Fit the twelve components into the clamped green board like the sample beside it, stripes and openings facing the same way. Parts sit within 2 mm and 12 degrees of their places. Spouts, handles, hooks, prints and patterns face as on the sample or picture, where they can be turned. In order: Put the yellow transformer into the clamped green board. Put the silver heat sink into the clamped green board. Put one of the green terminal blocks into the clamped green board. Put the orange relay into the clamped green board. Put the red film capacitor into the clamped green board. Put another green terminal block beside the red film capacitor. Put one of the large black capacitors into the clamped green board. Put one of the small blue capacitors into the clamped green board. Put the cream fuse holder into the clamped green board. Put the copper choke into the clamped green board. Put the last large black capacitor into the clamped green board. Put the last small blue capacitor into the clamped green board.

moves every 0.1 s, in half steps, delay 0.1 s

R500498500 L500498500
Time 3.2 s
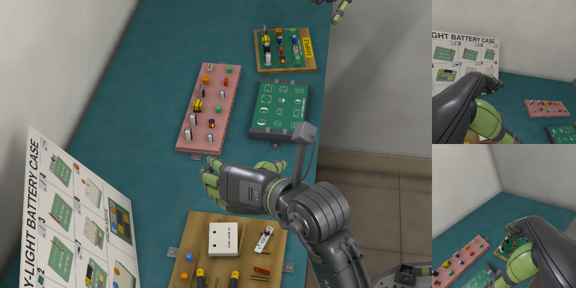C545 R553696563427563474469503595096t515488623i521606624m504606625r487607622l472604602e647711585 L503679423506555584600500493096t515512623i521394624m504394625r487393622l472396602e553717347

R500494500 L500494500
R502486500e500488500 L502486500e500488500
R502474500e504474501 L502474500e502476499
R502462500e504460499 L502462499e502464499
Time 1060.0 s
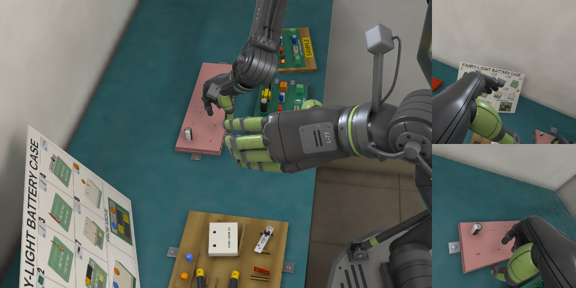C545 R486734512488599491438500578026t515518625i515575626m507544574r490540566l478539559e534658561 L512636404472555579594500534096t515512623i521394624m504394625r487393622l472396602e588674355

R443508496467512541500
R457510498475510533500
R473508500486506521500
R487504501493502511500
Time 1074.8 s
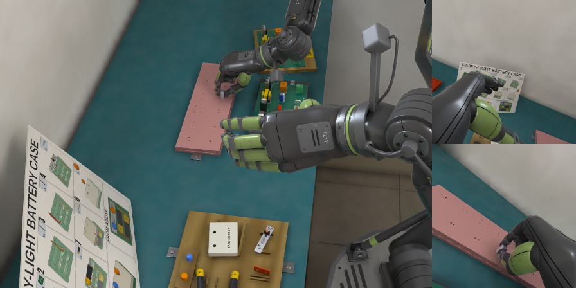C545 R493744545469595505407469518000t515546620i515566627m506545563r490543556l478542551e561671600 L512636405472555579594500534096t515512623i521394624m504394625r487393622l472396602e588673355

R518490494
R520490493
R520490493
R521490491t504524485
R520490493
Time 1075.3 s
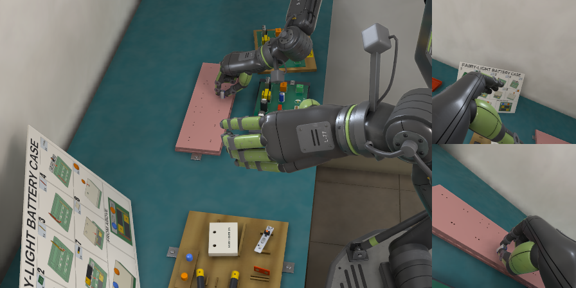C545 R493744545469595505407469518000t516548620i515568627m506545563r490543556l478542551e562671600 L511636405472555579594499534096t515512623i521394624m504394625r487393622l472396602e588673355

Rt504522486e496490499
hold
hold
R520490493
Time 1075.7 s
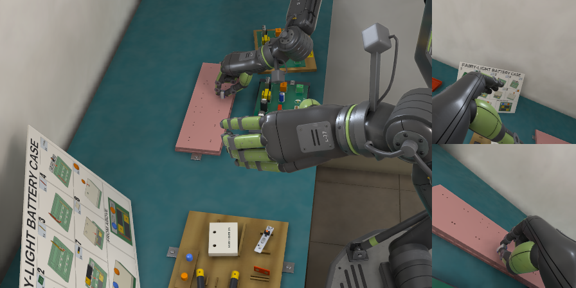C545 R494744545469595505407469518000t516549619i515569628m506545563r490543556l478542551e561670600 L512636405472555579594500534096t515512623i521394624m504394625r487393622l472396602e588673355

R523490491
hold
R523490491500498500500
Ri510446472
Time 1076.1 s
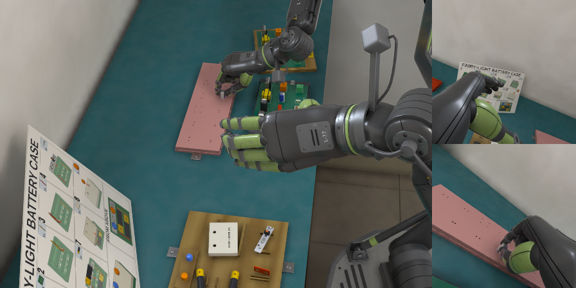C545 R494744544469595505407469519000t516551618i515571628m506545563r490543556l478542551e561670600 L511636405472555579594499534096t515512623i521394624m504394625r487393622l472396602e588673355

Rt504519488
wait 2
R523490491
hold
R523490491
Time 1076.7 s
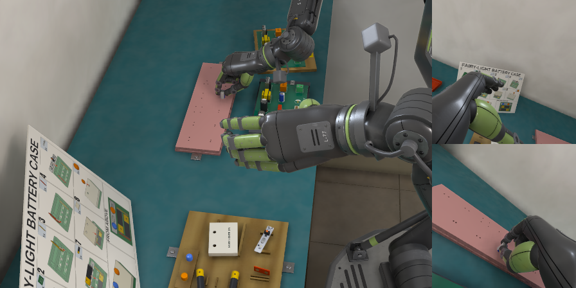C545 R494744544469595505407469518000t516553618i515573628m506545563r490543556l478542551e561670600 L511636405472555579594500534096t515512623i521394624m504394625r487393622l472396602e588673355

R523490491
Rt503516489
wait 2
R523490491
hold
R525492492
Rt502511493
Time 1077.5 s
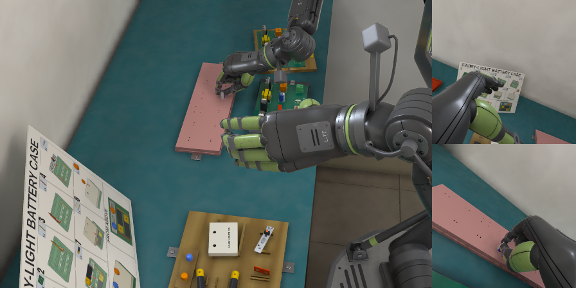C545 R495744544469595505407469518000t517558615i515574628m506545563r490543556l478542551e561670600 L511636405472555579594500534096t515512623i521394624m504394625r487393622l472396602e588673355

hold
hold
hold
hold
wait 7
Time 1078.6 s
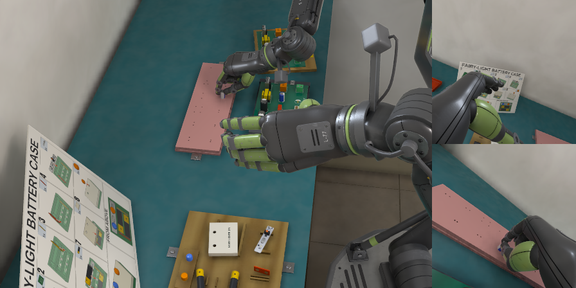C545 R495744544469595505407469518000t518559614i515575628m506545563r490543556l478542551e561670600 L511636405472555579594500534096t515512623i521394624m504394625r487393622l472396602e588673355

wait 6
R518492494
R514492495
R509492498500500500500
R507492498
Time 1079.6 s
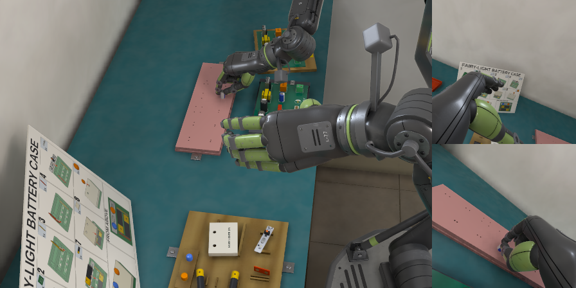C545 R495744544469595505407469518000t518558615i515575628m506545563r490543556l478542551e561670600 L512636405472555579594500534096t515512623i521394624m504394625r487393622l472396602e588673355

R506494500
hold
Rt502512492
R509494498
Rt502509494i507454483
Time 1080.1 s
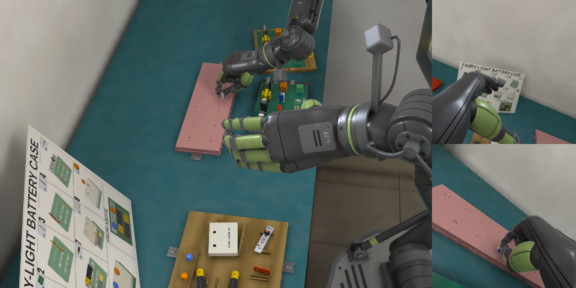C545 R495744544470595505407469518000t518557615i515574628m506545563r490543556l478542551e561670600 L512636404472555579594500534096t515512623i521394624m504394625r487393622l472396602e588674355

R504496501500500500500t501503498i502484497
R501496502t500499500i500501500
R501498502500498500500t500498500i500505499
R500496502t499496501i499506499
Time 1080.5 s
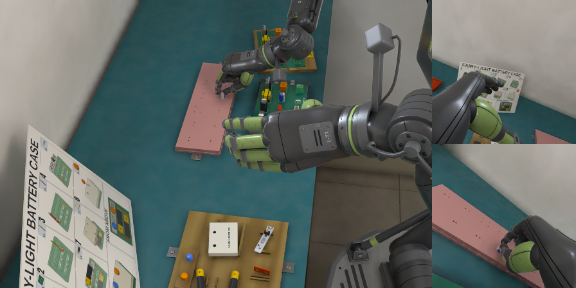C545 R495744544470595505406470518000t518556615i515575628m506545563r490543556l478542551e561670600 L512636404472555579594500534096t515512623i521394624m504394625r487393622l472396602e588674355

R495492503501500504500t498482506i500499498m500499505r500498503l501498502
R491488504502500507500t497475508i500493499m500500506r500497504l500499503
R486484505502500509500t498480507i500490499m500500506r500498506l501498506
R484482506503500513500t499488504i500492500m500500506
